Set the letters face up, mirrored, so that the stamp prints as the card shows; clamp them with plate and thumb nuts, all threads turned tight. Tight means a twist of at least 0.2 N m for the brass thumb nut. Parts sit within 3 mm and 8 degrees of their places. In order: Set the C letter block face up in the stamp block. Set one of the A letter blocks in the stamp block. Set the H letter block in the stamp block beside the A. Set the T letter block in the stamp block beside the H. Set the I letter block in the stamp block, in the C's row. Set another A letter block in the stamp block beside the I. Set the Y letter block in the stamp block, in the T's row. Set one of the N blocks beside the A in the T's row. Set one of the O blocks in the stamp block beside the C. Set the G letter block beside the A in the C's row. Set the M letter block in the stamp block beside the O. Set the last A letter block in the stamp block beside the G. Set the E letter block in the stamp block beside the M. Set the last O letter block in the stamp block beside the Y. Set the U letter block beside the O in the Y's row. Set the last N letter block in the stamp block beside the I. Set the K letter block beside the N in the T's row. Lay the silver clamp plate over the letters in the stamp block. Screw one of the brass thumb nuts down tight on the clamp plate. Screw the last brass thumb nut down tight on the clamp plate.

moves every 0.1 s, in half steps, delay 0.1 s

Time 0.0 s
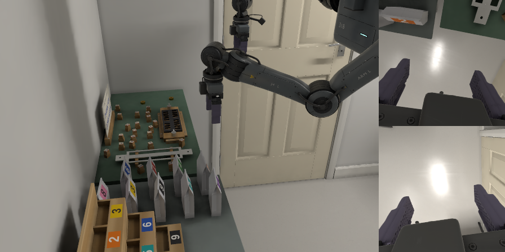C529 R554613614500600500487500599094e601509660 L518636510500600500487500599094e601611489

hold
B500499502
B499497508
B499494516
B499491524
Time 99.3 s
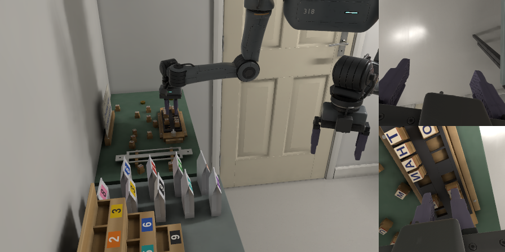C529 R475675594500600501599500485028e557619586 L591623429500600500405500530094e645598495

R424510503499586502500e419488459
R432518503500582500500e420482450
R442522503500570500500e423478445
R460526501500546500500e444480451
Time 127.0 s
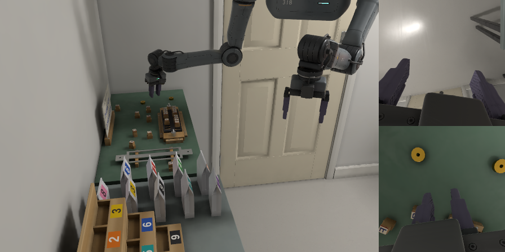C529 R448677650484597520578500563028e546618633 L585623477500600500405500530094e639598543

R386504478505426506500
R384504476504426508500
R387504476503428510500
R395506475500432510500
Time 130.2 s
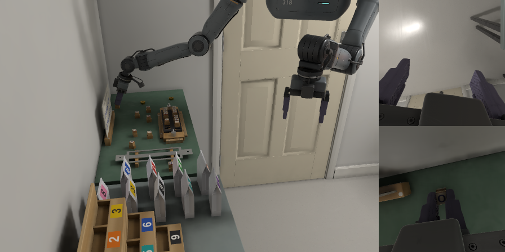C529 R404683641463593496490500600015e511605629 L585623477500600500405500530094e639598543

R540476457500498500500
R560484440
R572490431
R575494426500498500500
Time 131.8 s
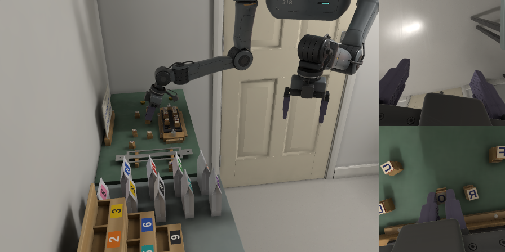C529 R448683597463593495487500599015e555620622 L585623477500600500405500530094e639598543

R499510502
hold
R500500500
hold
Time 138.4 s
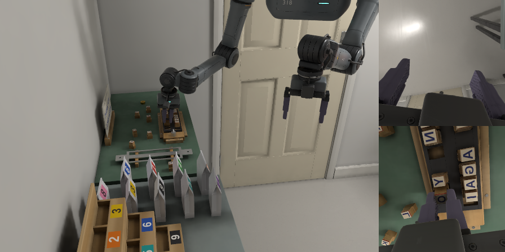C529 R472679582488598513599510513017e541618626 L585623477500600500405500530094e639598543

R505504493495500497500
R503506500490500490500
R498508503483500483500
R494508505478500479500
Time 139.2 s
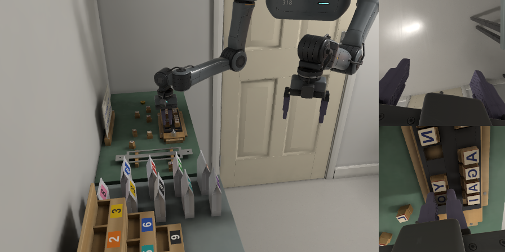C529 R472682583500600500599500513017e547619616 L585623477500600500405500530094e639598543

R499500502500500500511
hold
hold
hold
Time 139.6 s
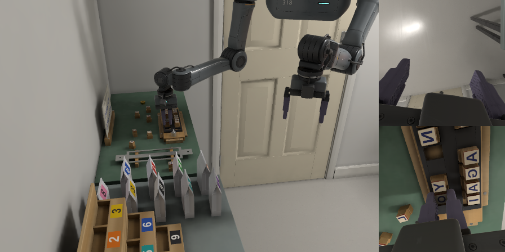C529 R472682583500600500599500513017e547619616 L585623477500600500405500530094e639598543

hold
hold
R501496498
R500484500
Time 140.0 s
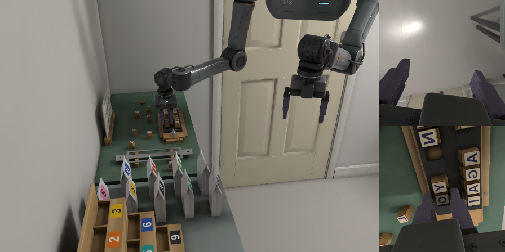C529 R472682583500600500599500513028e547619616 L585623477500600500405500530094e639598543

R497472500500498500500
R491472499500488500500
R483478496500472500500
R467486494500448500500
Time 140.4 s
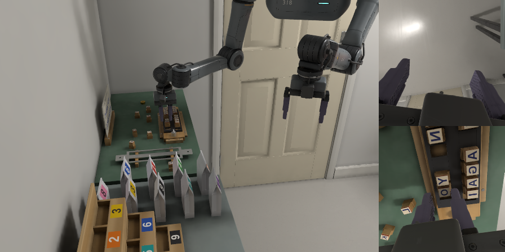C529 R470676582500600500598500519028e545619620 L585623477500600500405500530094e639598543

R451494492500428500500
R444498489500416500500
R442502488500408500500
R442506488500406500500
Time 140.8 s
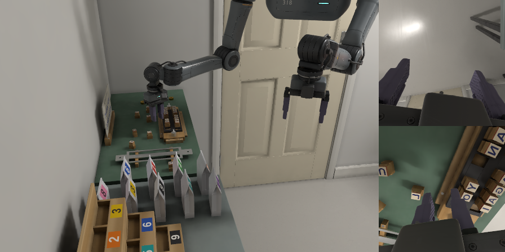C529 R461675581500600500578500562028e540618616 L585623477500600500405500530094e639598543

R439508489500408500500
R439510489500408500500
R439512489499408502500
R447516489499416502500
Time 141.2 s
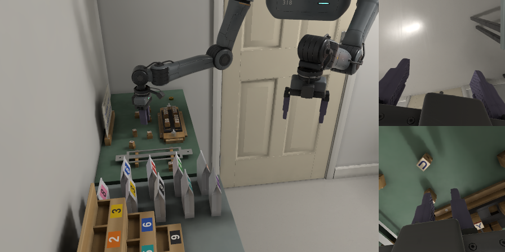C529 R447677578500600501509499600028e531615610 L585623477500600500405500530094e639598543

R455518490500426500500
R466518493500446500500
R476516495499466502500
R491510499499484502500
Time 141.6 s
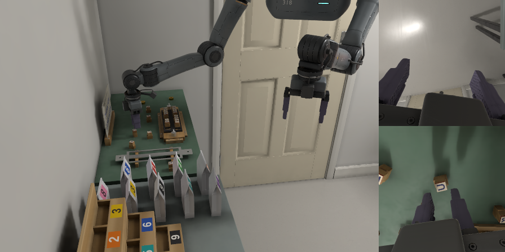C529 R437681576500600500461500592028e521610608 L585623477500600500405500530094e639598543

hold
R500500500500500500500
hold
hold
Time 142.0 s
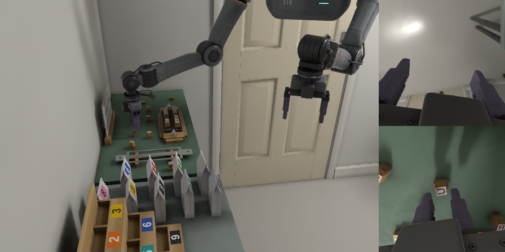C529 R437682576500600500457500590028e520609608 L585623477500600500405500530094e639598543

R500512500
R500524500500502500500
R498524499
R498518499500502500481
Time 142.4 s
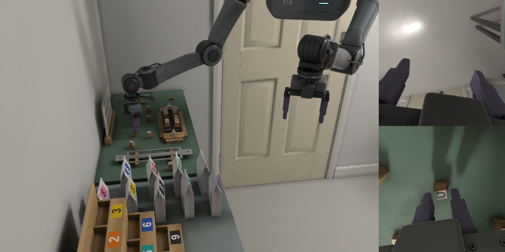C529 R437685576500600500457500591028e519609607 L585623477500600500405500530094e639598543

hold
R502502501500500500500
hold
hold
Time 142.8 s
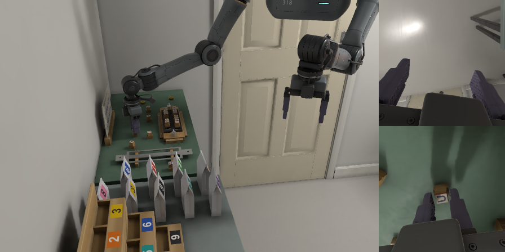C529 R437687576500600500458500591019e518608607 L585623477500600500405500530094e639598543

hold
R500498500
R500482500
R500466500
R502460501500506500500
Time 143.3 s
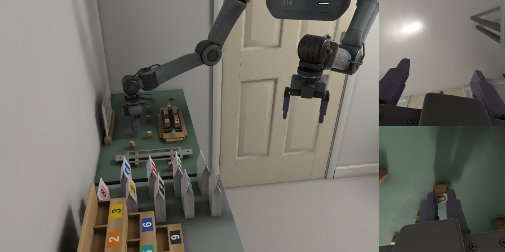C529 R437685576500600500458500591017e519609607 L585623477500600500405500530094e639598543

R510462500500516500500
R527466500500540500500
R545472503500564500500
R556478503501584498500
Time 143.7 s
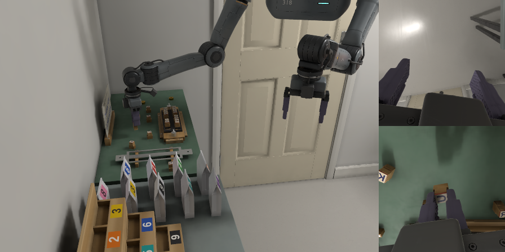C529 R439677576499600500473500596017e524611608 L585623477500600500405500530094e639598543

R561480504501594498500
R562482503500596500500
R565486502500596500500
R565490502498596499500
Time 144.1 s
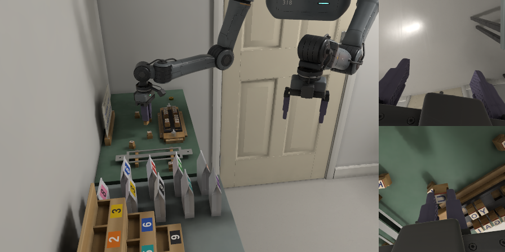C529 R452672577499600500540500592017e534616613 L585623477500600500405500530094e639598543

R561492504498594499500
R558496505501588498500
R552500503501578498500
R538506502500558500500
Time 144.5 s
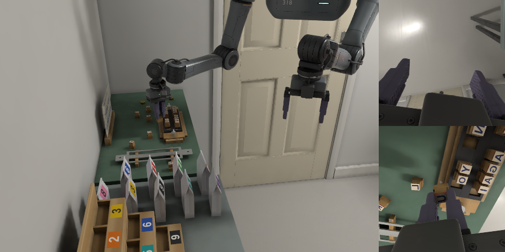C529 R466670578500600500590500544017e539618621 L585623477500600500405500530094e639598543

R523510502500538500500
R512508501501520498500
hold
R500500500
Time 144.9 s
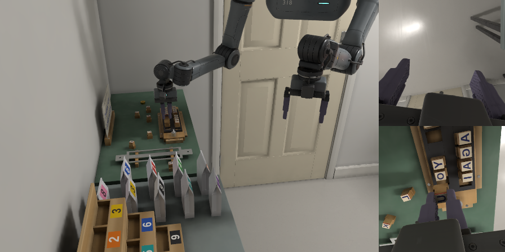C529 R472672578500600500599500514017e540618624 L585623477500600500405500530094e639598543

hold
hold
hold
R501522496512498494500
R502540494524498487500
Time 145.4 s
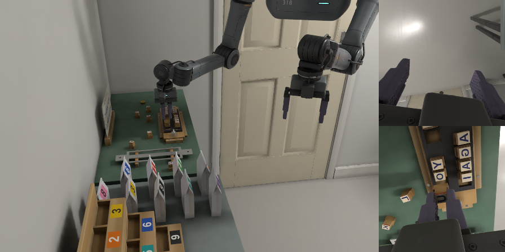C529 R472672578501600502599499513017e540618624 L585623477500600500405500530094e639598543

R499536494524500487500
R498524499516500492500
R498514496508500496500
R496506492
